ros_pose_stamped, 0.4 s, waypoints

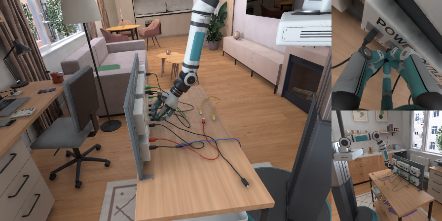R 639 310 898, 54 43 -73, 42 -88 -21, 11, tips 0 -14 145, 11 -4 144, 7 10 145, -8 12 146, -12 -6 145. Base. Camera 146 1029 1410, 45 -75 -48, -88 -47 -9
pose: {position: {x: 0.6394, y: 0.3097, z: 0.8982}, orientation: {x: -0.913, y: -0.170, z: -0.326, w: 0.175}}
gripper: {position: 0.0112}
thumb: {thumb_x: 0.0000, thumb_y: -0.0139, thumb_z: 0.1454}
index: {index_x: 0.0115, index_y: -0.0041, index_z: 0.1443}
middle: {middle_x: 0.0069, middle_y: 0.0098, middle_z: 0.1446}
ring: {ring_x: -0.0083, ring_y: 0.0123, ring_z: 0.1457}
little: {little_x: -0.0122, little_y: -0.0056, little_z: 0.1455}
base: {forward: 0.0000, left: 0.0000, turn_left: 0.000}

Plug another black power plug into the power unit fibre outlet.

pose: {position: {x: 0.6408, y: 0.3107, z: 0.9005}, orientation: {x: -0.907, y: -0.165, z: -0.342, w: 0.181}}
gripper: {position: 0.0083}
thumb: {thumb_x: 0.0000, thumb_y: -0.0136, thumb_z: 0.1450}
index: {index_x: 0.0108, index_y: -0.0038, index_z: 0.1440}
middle: {middle_x: 0.0069, middle_y: 0.0096, middle_z: 0.1443}
ring: {ring_x: -0.0070, ring_y: 0.0101, ring_z: 0.1438}
little: {little_x: -0.0097, little_y: -0.0037, little_z: 0.1442}
base: {forward: 0.0001, left: 0.0001, turn_left: 0.000}
